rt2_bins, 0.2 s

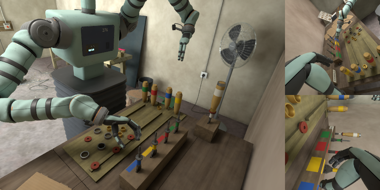R 495 -197 85, 73 -11 -68, 33 92 20, 42, tips 12 12 105, 20 67 105, 5 67 105. L 411 267 278, 0 0 -100, -42 91 0, 81, tips 13 10 103, 20 -89 104, 5 -89 105. Base. Camera 771 -494 491, -54 69 -48, 77 64 5

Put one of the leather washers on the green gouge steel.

0 115 143 125 141 167 109 122 128 128 128 128 128 128 128 128 128 128 128 128 128 128 128 0 128 128 128 128 128 128 128 128 128 128 128 128
